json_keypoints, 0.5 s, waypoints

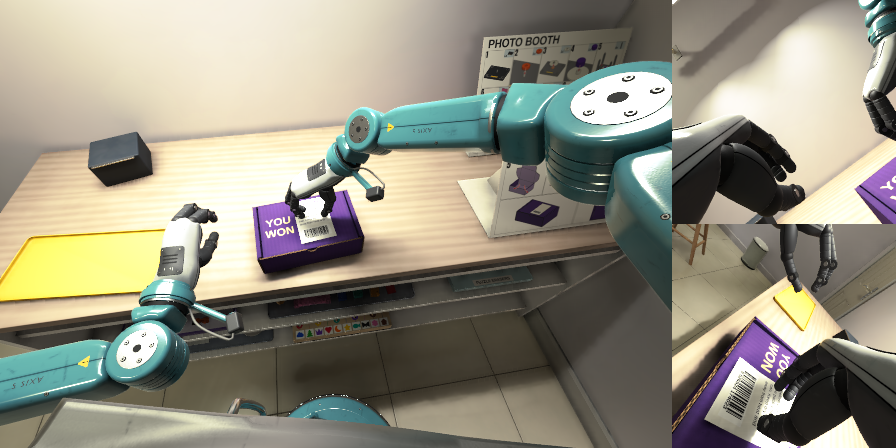R 518 85 92, 8 3 -100, -14 99 2, 32, tips 18 23 125, 21 71 126, 4 69 125. L 416 250 156, 76 9 -64, -62 -17 -76, 16, tips 15 -31 124, 21 -62 125, 4 -62 125. Base. Head 5 54. Camera 152 6 563, 58 5 -81, 8 -100 0
{"right": {"points": [509.2, 81.3, 211.9, 521.9, 58.8, 91.8, 514.6, 110.2, 92.6], "thumb": [17.8, 23.4, 125.0], "index": [20.9, 71.2, 126.0], "middle": [4.3, 69.5, 125.5]}, "left": {"points": [324.8, 239.7, 232.8, 405.1, 246.9, 142.2, 427.4, 252.9, 169.5], "thumb": [15.5, -31.3, 124.5], "index": [21.0, -62.0, 125.2], "middle": [4.1, -62.4, 125.3]}, "base": [0.0, 0.0, 0.000], "head": [0.079, 0.948]}

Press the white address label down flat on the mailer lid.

{"right": {"points": [475.3, 66.9, 201.3, 484.6, 44.6, 81.1, 477.4, 94.4, 81.8], "thumb": [15.8, 24.5, 124.6], "index": [20.9, 70.5, 125.5], "middle": [4.3, 69.7, 125.5]}, "left": {"points": [325.2, 239.7, 232.3, 405.5, 246.9, 141.7, 427.8, 252.9, 168.9], "thumb": [15.9, -31.2, 124.2], "index": [20.9, -61.7, 125.4], "middle": [4.1, -61.7, 125.3]}, "head": [0.078, 0.949]}
